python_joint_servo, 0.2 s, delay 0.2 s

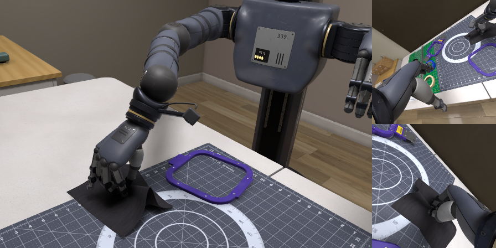R joints 88 -3 -94 32 -116 60 -132, 770 -29 695, 0 -3 -100, 100 -9 1, 0, tips 15 36 125, 21 48 125, 4 47 126, -12 47 121, -28 90 109. L joints 89 61 -53 108 74 -97 40, 525 306 911, 0 0 -100, -100 0 0, 96, tips 15 12 123, 21 -106 124, 4 -106 125, -13 -107 122, -28 -104 102. Torso joints 423. Camera 1140 344 1103, -76 -48 -44, -56 83 6
right.servo_j([1.532, -0.054, -1.637, 0.552, -2.030, 1.048, -2.304])
right.gripper.move(0.000)
right.move_thumb(0.015, 0.036, 0.125)
right.move_index(0.021, 0.048, 0.125)
right.move_middle(0.004, 0.047, 0.126)
right.move_ring(-0.012, 0.047, 0.121)
right.move_little(-0.028, 0.090, 0.109)
left.servo_j([1.547, 1.066, -0.930, 1.891, 1.291, -1.698, 0.706])
left.gripper.move(0.096)
left.move_thumb(0.015, 0.012, 0.123)
left.move_index(0.021, -0.106, 0.124)
left.move_middle(0.004, -0.106, 0.125)
left.move_ring(-0.013, -0.107, 0.122)
left.move_little(-0.028, -0.104, 0.102)
torso.move(0.423)

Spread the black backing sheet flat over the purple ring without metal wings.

right.servo_j([1.590, -0.007, -1.634, 0.675, -2.025, 1.120, -2.252])
right.move_thumb(0.017, 0.051, 0.120)
right.move_index(0.020, 0.041, 0.122)
right.move_middle(0.004, 0.043, 0.124)
right.move_ring(-0.012, 0.048, 0.121)
